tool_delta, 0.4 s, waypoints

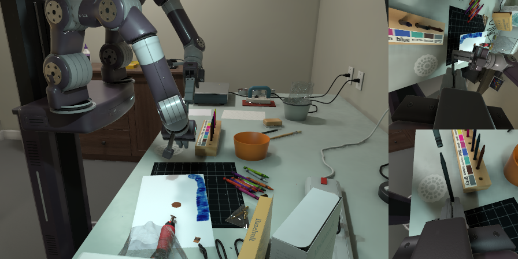R -37 378 920, 9 70 71, 99 0 -14, 7. L -20 266 1036, -9 72 -69, -10 -70 -71, 8. Base. Camera 442, 0 34 94, 100 1 0

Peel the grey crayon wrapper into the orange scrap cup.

R500501501500500500499 L569499513515511500498 B500500500
